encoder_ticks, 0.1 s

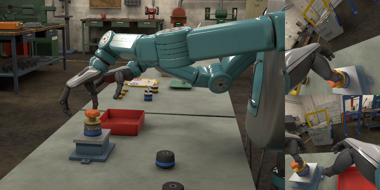R joints 40 12 -25 84 40 -52 50, 621 -46 148, 12 78 -61, 99 -15 0, 71, tips 15 4 124, 21 90 126, 4 90 125. L joints 84 9 -85 57 43 -80 81, 652 110 135, -1 0 -100, -87 -49 1, 64, tips 15 -2 124, 22 -81 125, 4 -81 126. Torso joints 366. Base. Camera 239 1224 459, 19 -96 -23, -98 -19 1
2506,2182,1766,3000,2498,1454,2613,71,15,4,124,21,90,126,4,90,125,3002,2150,1085,2694,2537,1139,2969,64,15,-2,124,22,-81,125,4,-81,126,366,0,0,2048

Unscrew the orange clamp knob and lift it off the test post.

2506,2181,1766,3003,2496,1451,2616,71,15,3,124,21,90,126,4,90,125,3008,2198,1074,2714,2553,1187,2921,55,18,-12,124,22,-81,125,4,-81,126,365,0,0,2048
